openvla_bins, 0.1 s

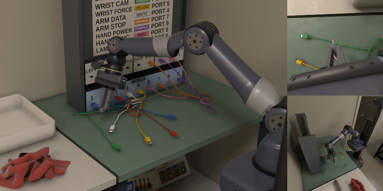R -146 36 1629, -26 97 5, -83 -25 51, 12. Base. Camera 795, 2 -91 -40

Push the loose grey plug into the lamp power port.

141 118 137 128 140 134 0 128 128 128
